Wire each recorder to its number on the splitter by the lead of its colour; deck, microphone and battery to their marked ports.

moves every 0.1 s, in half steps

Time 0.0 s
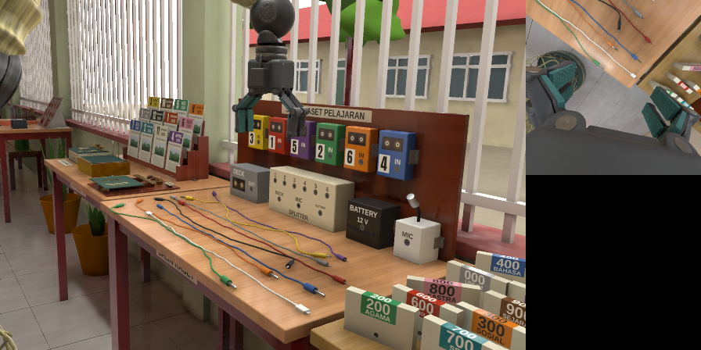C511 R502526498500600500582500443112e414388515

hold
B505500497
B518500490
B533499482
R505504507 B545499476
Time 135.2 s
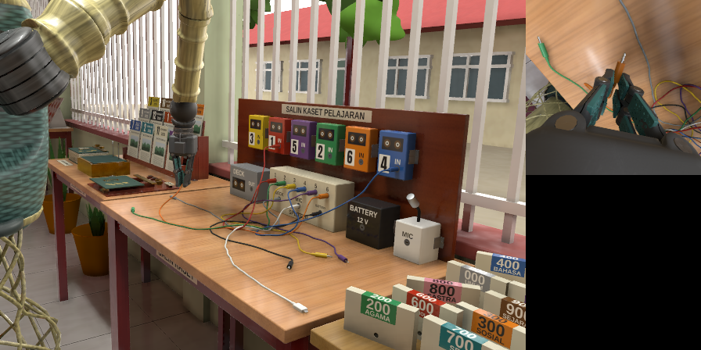C511 R438579633500600501599500486010e454428562

R591472445498518500500
R593472447500518498500
R593472447500520498500e542476435
R591470445500520500500
R591472445498518500500
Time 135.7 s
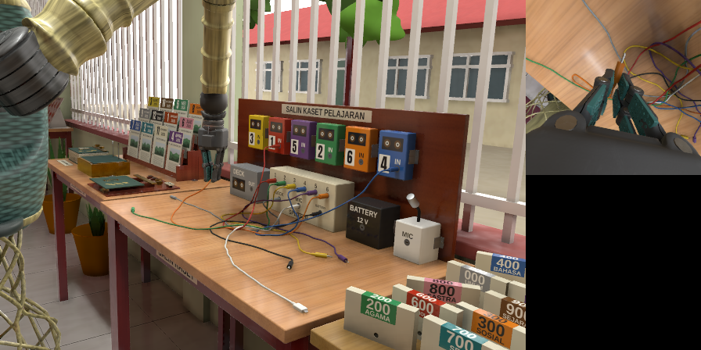C511 R464571618500600501595501468010e467421544

R593472445498518500500
R591472445500518498500e538486431
R591472447500518498500
R593472445500518498500
R593472447498518500500
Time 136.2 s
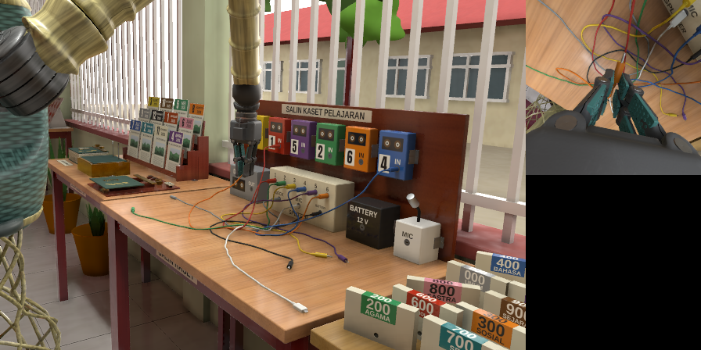C511 R489564603500600501588500452010e477417525

R591470447498518500500
R591472447500520498500e526496433
R593470445500520498500
R593472445500518500500
R593472447500518500500
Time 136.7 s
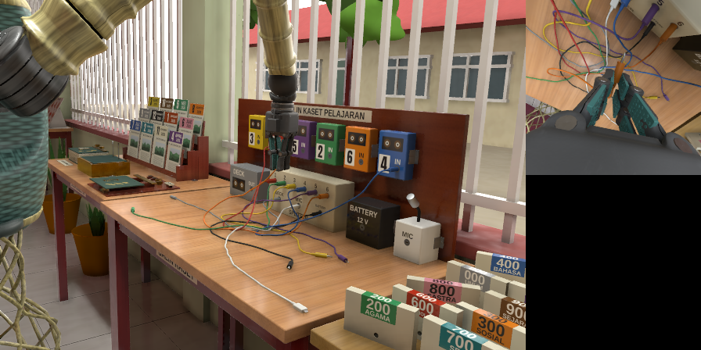C511 R515556589500600501578501437010e485417506

R591472445498518498500
R591472447498518498500e516504449
R593472449500520498500e520510448
R596476456500520498500e520514462
R598486468500520498500
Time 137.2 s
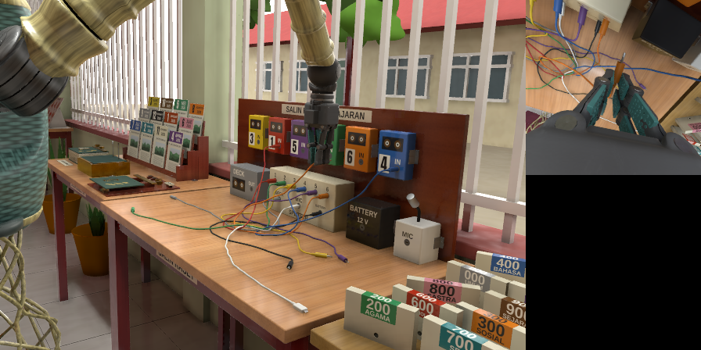C511 R541549575500600501565500424010e490419493

R589502500498518500500
R571514527500514500500
R552514534500510498500
R530506524
R512500510
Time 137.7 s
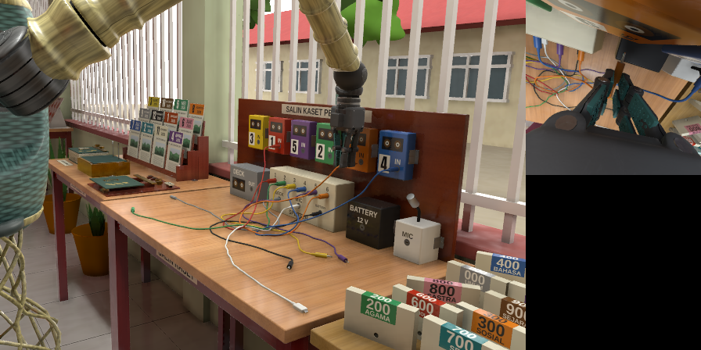C511 R556551580500600500558500418010e495427499

R501498504
hold
hold
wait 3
R498498500
hold
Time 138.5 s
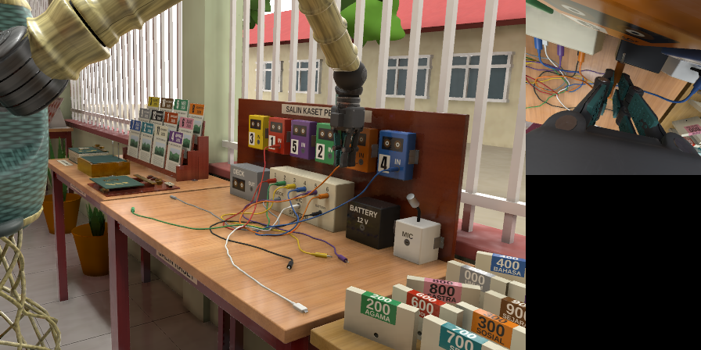C511 R556551580500600500558500418010e495428499

R498498500
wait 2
R503498506
R510498513
R515498516
R512500514
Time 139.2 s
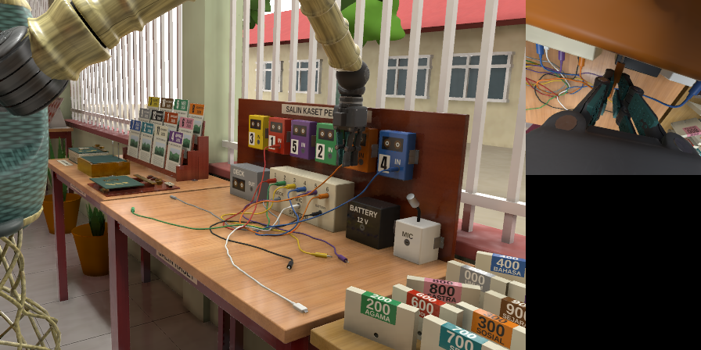C511 R558551583500600500558500418010e496429501

R510500511
R509498509
R514498510
R514500510
R514500510
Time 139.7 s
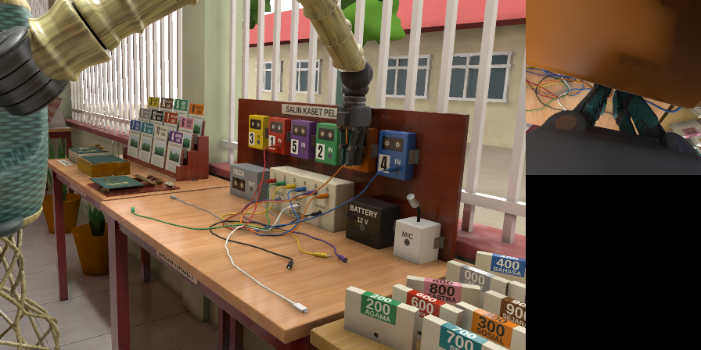C511 R561550584500600500558500418010e497431503

R516500512
R518500513
R518500513
R514500510502500498500
R502500500
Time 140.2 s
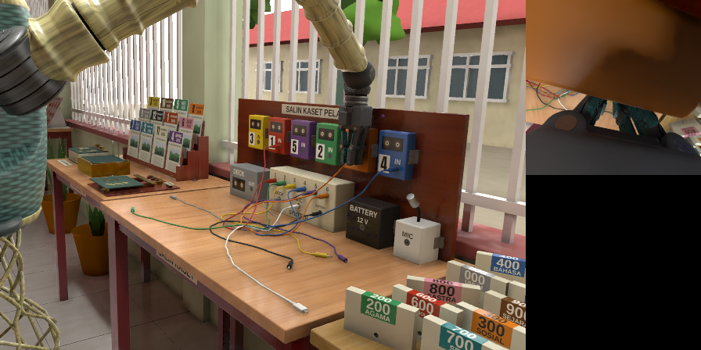C511 R561550585499600499558500418010e497433505

R495500495502500498500
hold
hold
R494498499500500500515
hold
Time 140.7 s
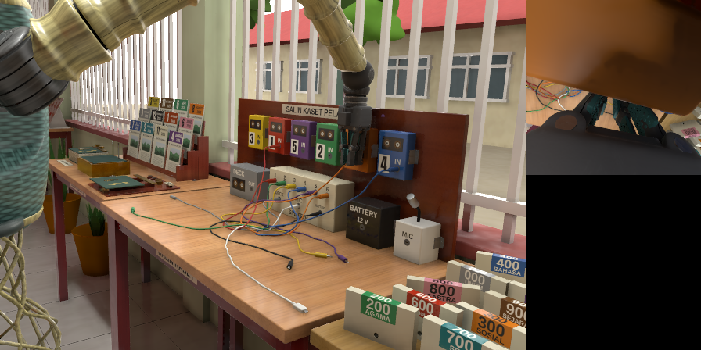C511 R561550585500600500558500418010e497431504

hold
hold
hold
R496488499
R489474492500504500500
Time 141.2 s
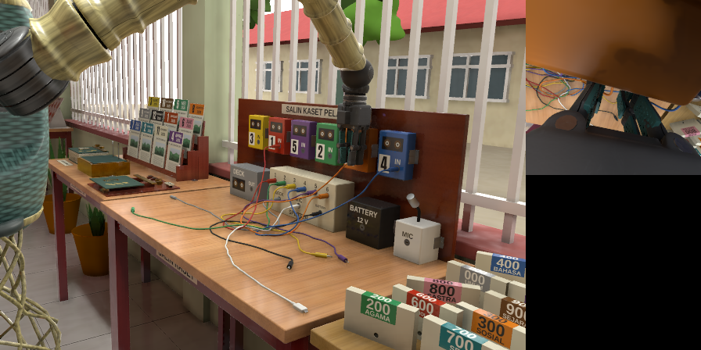C511 R560549584499600500557500418025e496430503

R468464479500518500500
R450462465500534500500
R444476452500546500500e461442474
R449498445498552500500e464450477
R462528437498554500500
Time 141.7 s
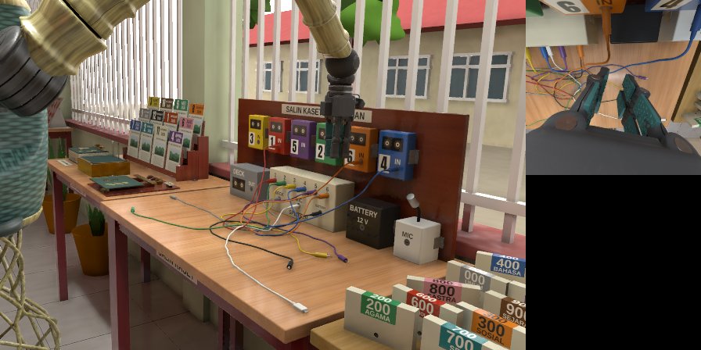C511 R548544572500600500523500403025e488417497

R473548433500554500500
R482560434500554502500
R486562437498554502535
R492568447498554500500
R499570456500554500500
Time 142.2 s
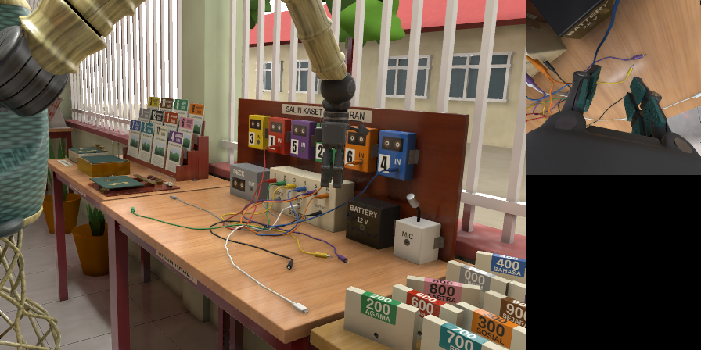C511 R545562556500600501472501404060e485415500

R507576465500554500500e517532534
R514582473498554500500e525544541
R519584481498554500500
R520584485500552500500
R512576476500550498500
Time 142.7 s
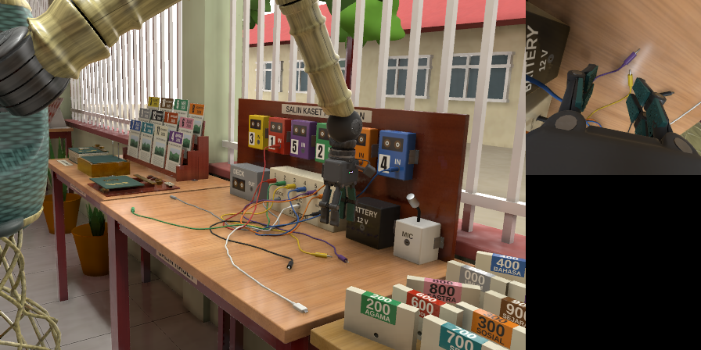C511 R549584549500600500429500430060e491427510

R504560471500544498500
R498540474500532500500
R495522481500518500500
R496510490500508498500
hold
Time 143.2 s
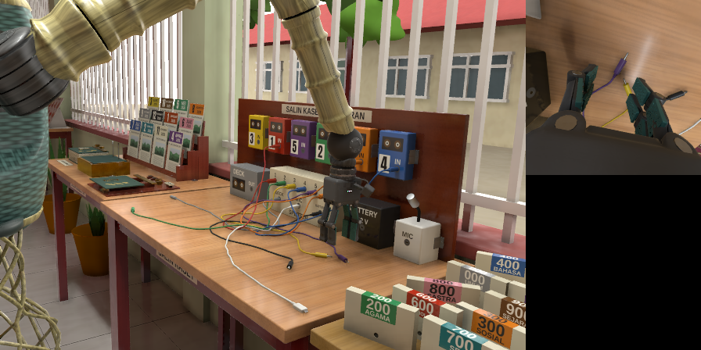C511 R549593544501600500415501447060e494432515

R498498500500500500500
hold
R500498500500500500460
R500502500500502500460
R500506498500506500460
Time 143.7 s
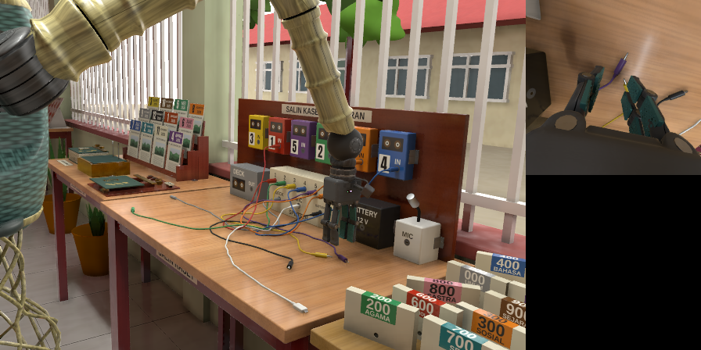C511 R549593544500600500415500448029e494432515

R499514496500514500500
R499522494500520500500
R501532494500522500500
R501534494500520500500
R501530496500514500500
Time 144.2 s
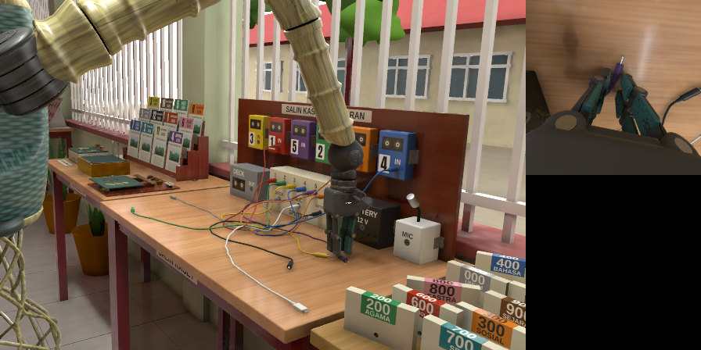C511 R550600542500600500407500464019e496437518

R500522498
R500510500500502500500
R500502502
R500504502
R500506500
